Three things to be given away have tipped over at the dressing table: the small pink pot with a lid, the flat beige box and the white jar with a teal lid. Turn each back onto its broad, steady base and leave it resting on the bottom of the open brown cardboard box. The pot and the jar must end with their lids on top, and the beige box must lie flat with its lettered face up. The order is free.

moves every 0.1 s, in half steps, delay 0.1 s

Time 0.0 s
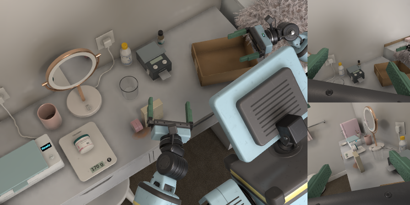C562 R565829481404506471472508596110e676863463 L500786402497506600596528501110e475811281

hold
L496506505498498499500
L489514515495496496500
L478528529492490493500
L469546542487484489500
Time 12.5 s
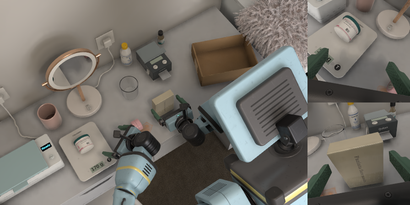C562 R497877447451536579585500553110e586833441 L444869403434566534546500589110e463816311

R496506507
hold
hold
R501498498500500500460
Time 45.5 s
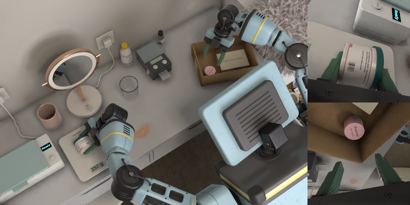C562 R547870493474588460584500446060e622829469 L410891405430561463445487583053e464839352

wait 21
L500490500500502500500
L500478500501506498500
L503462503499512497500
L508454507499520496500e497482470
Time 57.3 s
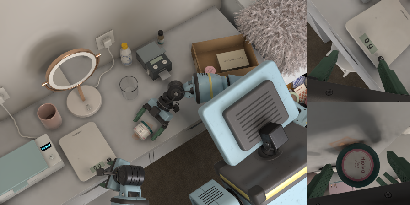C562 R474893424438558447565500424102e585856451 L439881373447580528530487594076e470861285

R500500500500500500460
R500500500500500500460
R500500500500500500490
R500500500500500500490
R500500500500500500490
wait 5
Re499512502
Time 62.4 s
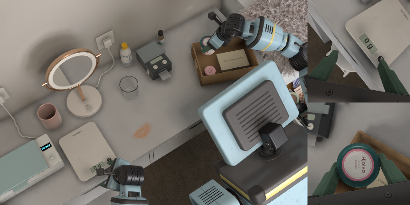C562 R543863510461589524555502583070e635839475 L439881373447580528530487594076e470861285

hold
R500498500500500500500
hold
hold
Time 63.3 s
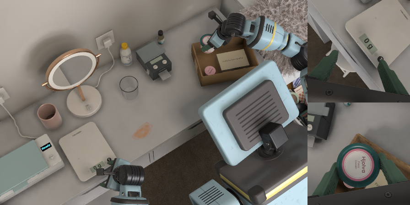C562 R543863511460588525554500584070e636837475 L439881373447580528530487594076e470861285

Re506460487
Re504462487
Re502464486
Re501462484
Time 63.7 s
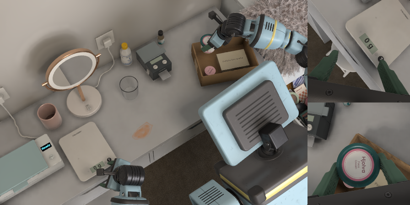C562 R543863511460588525554500584070e637829472 L439881373447580528530487594076e470862285

Re499464483
Re497464482
Re496466482
R502498501
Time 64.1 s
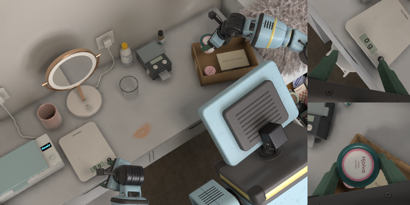C562 R543863511460588525554500584070e637821469 L439881373447580528530487594076e470861285

hold
hold
hold
R504514501
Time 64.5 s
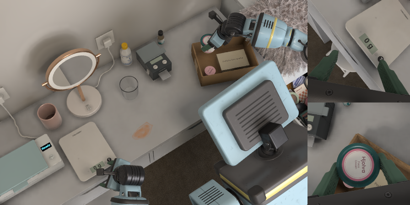C562 R543863511460588525554500584070e636819467 L439881373447580528530487594076e470862285

R506534502e512524515
R508560503e518550527
R508576503e517562531
R504580499500502500500e513554523
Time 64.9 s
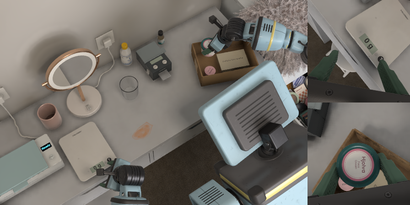C562 R545873512461588525554500584070e639824471 L439881373447580528530487594076e470862285

R501574498e506538515
R500560500e499522508
R500546500
R500528500
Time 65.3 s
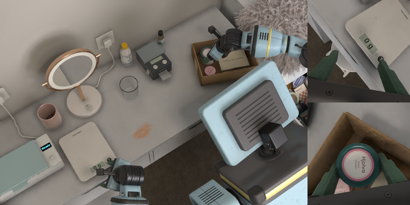C562 R545887512461588526555500584070e640834474 L439881373447580528530487594076e470861285

R500516500
R500506500
hold
R501498498
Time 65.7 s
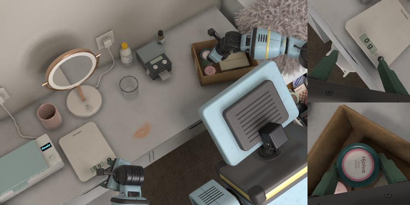C562 R545892512461588526555500584070e640835475 L439881373447580528530487594076e470861285

hold
hold
R500502500
R500504500
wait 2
R500504500500500500512
hold
R500504500
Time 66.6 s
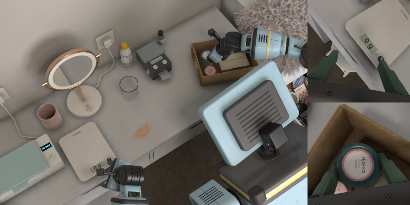C562 R545892512460588526555500584073e640835475 L439881373447580528530487594076e470861285

hold
R500494500
R500484500
R500462500
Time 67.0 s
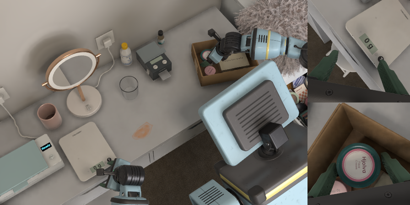C562 R545892512460588526555500584082e640835475 L439881373447580528530487594076e470861285

R500436500
R500416500
R503402497
R509398492500500500528e502484494
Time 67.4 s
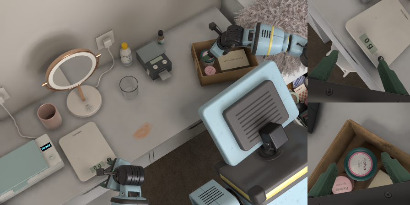C562 R545879512460588526555500584082e640831474 L439881373447580528530487594076e470861285

R519404487e509494499
R523424489e511496499
R519446487e511496499
R513472492
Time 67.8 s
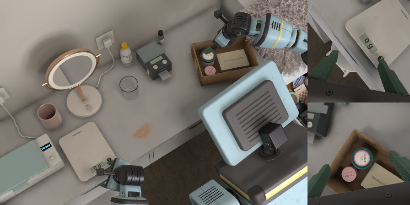C562 R549858509460588526555500584110e642828473 L439881373447580528530487594076e470862285

R505490497
hold
hold
R500500500
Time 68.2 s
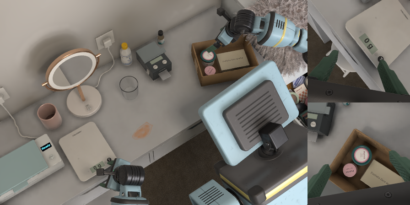C562 R550855508460588526555500584110e643827472 L439881373447580528530487594076e470862285

hold
hold
hold
hold
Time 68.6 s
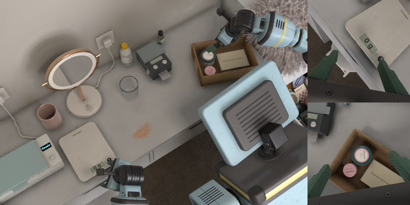C562 R550855508460588526555500584110e643827472 L439881373447580528530487594076e470862285

hold
hold
hold
hold
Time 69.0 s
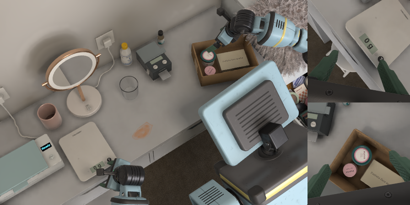C562 R550855508460588526555500584110e643827472 L439881373447580528530487594076e470862285

done
